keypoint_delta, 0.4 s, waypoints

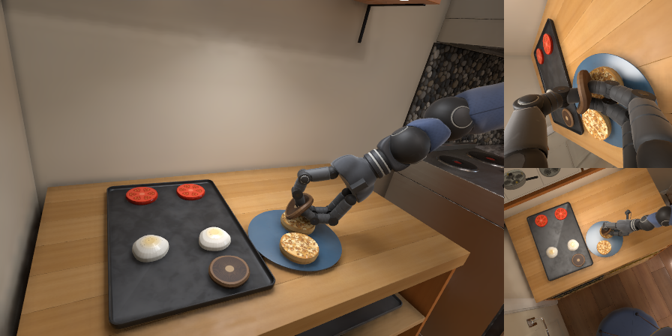R 163 344 574, -70 71 4, 71 71 -3, 1, tips 0 -16 159, 15 8 161, -15 7 161. Base. Camera 1282, 6 41 91, 99 -14 0

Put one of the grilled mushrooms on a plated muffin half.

R477457501476499500604569493t500465517i500539516m500539516 B500500500
